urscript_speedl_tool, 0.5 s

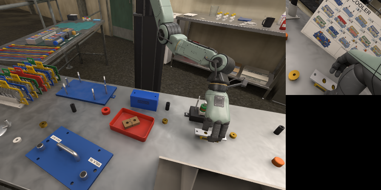R 290 469 371, 0 100 0, -24 0 -97, 49, tips 19 22 149, 31 90 150, 8 90 150, -13 49 80. Camera 518, 1 62 79, 100 -2 0

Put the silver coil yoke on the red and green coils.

speedl(in_tool([0.000, 0.002, 0.034, 0.00, 0.00, -0.02]), a=5)
rq_move(182)
set_thumb([0.000, 0.009, 0.000])
set_index([0.000, -0.018, 0.000])
set_middle([0.000, -0.014, 0.000])
set_ring([0.000, 0.000, 0.000])
